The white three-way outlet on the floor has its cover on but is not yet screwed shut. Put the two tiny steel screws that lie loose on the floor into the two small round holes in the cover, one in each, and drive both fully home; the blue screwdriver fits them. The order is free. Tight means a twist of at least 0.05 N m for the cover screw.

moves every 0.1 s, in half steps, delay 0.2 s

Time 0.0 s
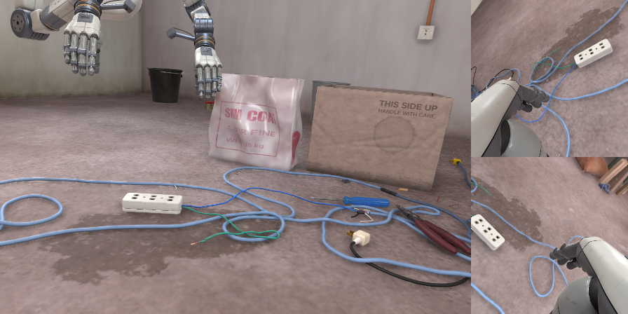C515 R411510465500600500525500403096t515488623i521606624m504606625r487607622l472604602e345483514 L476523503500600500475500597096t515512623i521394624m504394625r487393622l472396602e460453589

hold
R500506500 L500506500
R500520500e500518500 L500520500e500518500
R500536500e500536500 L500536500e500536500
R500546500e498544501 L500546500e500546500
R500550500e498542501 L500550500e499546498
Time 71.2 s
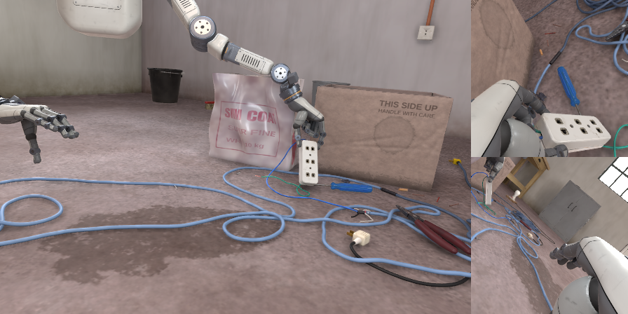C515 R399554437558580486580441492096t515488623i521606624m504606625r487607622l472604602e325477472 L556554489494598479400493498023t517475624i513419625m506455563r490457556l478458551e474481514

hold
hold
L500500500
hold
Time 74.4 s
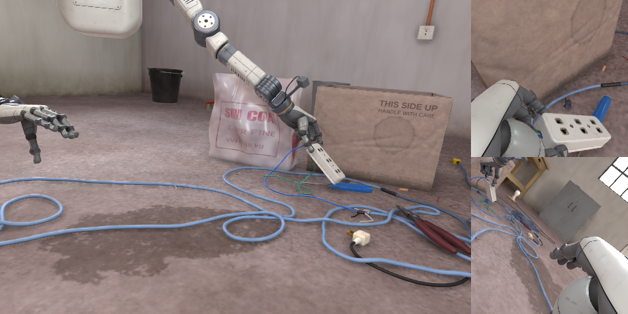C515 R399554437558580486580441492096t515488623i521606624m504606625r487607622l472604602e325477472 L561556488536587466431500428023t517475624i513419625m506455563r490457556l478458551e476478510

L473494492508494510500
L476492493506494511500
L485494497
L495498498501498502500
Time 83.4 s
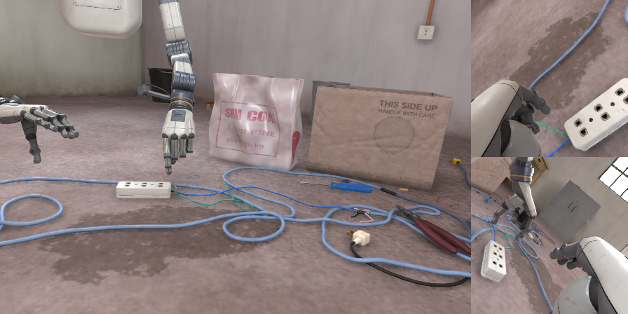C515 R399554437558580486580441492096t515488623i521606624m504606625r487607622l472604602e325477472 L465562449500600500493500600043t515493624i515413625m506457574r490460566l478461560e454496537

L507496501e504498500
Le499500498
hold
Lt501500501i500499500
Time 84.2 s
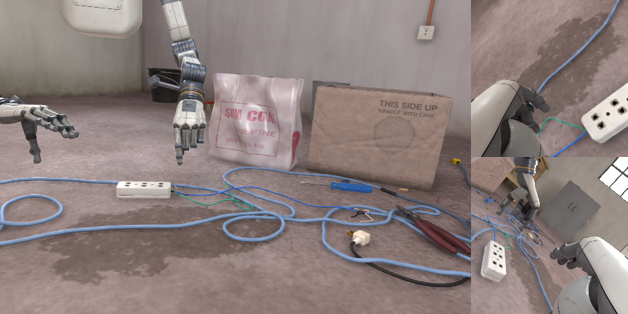C515 R399554437558580486580441492096t515488623i521606624m504606625r487607622l472604602e325477472 L470558450499600500493500600042t525488625i516406625m506457580r490460568l478461560e457495538

Lt497430454i507477482m500408489r494405510l479421519
Lt483455470r497435485l483433495
Lt485481488i502493493r500477486l494463482
Lt491495499i501496496m501495495r500491492l501488490
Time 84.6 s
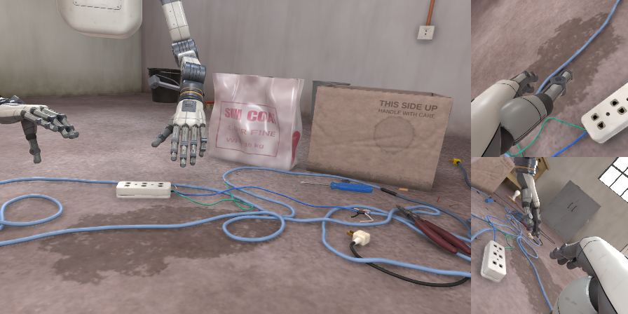C515 R399554437558580486580441492096t515488623i521606624m504606625r487607622l472604602e325477472 L470558450499600500493500600033t570407579i525361602m504356611r483372611l462400602e457495538

L507500505502496499500r499493493l502494494
L531502519502484499500m500499499l501497497
L557506533500474500500t501500500
L574506544500468500500
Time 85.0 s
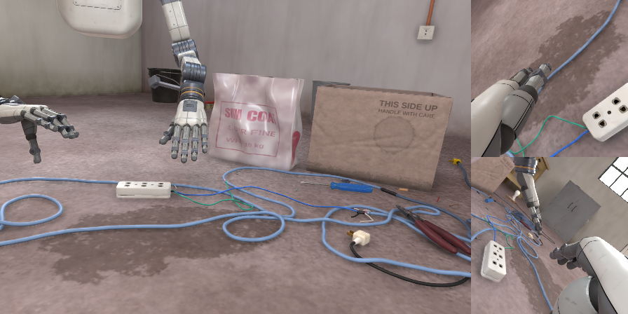C515 R399554437558580486580441492096t515488623i521606624m504606625r487607622l472604602e325477472 L472558451500600501491499600030t556396574i527357597m505346602r482356599l460378586e457495538

L581506547500464500500
L583506548499462498500t499500500
L583506548500462500500
L582506549500464500500t498499500
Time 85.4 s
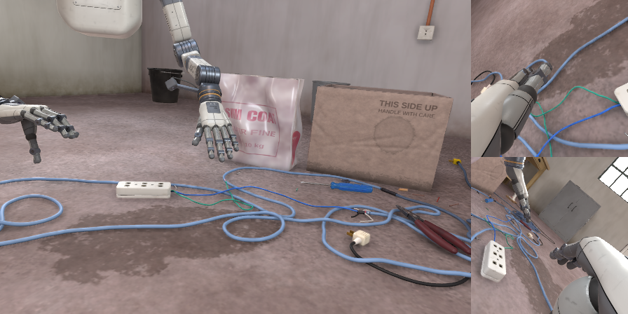C515 R399554437558580486580441492096t515488623i521606624m504606625r487607622l472604602e325477472 L488559460499600500466500594030t558397574i527357597m504346602r482355597l460377585e458494544

L584508549502462499500
L584512549502462499500t498499500
L579520548503462501500
L576532547505462504500t501500500
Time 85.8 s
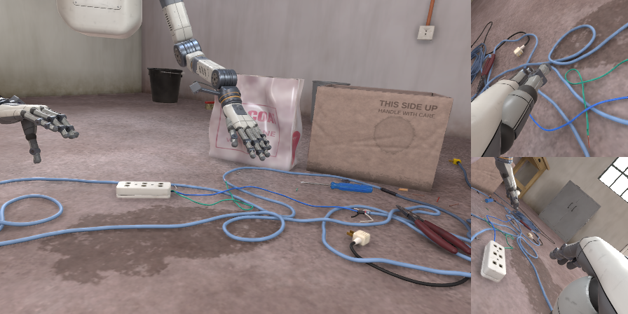C515 R399554437558580486580441492096t515488623i521606624m504606625r487607622l472604602e325477472 L506561471499600500441499581030t556396574i527357597m504346602r482355597l460377585e458494546

L571542546507462508500t500501500
L569548547507462508500
L564546545507466508500t499500500
L552538537508472507500
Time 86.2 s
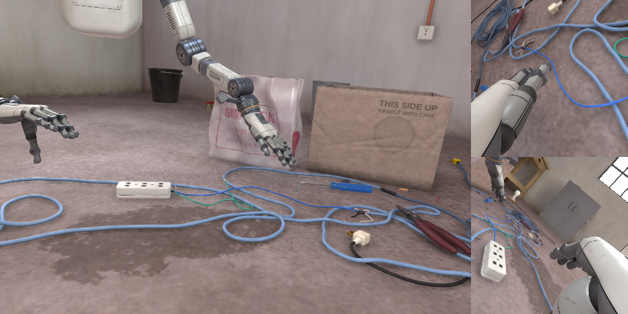C515 R399554437558580486580441492096t515488623i521606624m504606625r487607622l472604602e325477472 L522569482494600503420493560030t557397574i527357597m504346602r482355597l460377585e462493541

L538528527506478503500
L518516513t498499500
L506504503500498500500t501500500
L500500500500500500500
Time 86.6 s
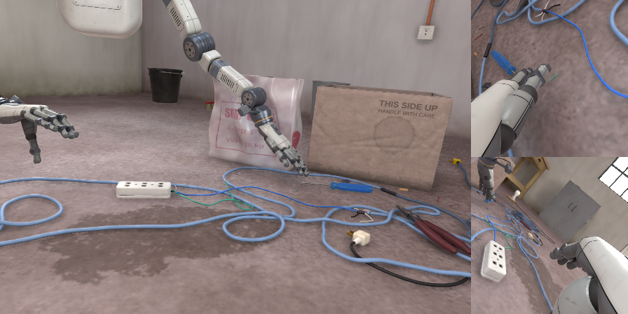C515 R399554437558580486580441492096t515488623i521606624m504606625r487607622l472604602e325477472 L531576489488599505411487543030t556396574i527357597m504346602r482355597l460377585e469489531

Lt501500500
Lt499500500
hold
hold
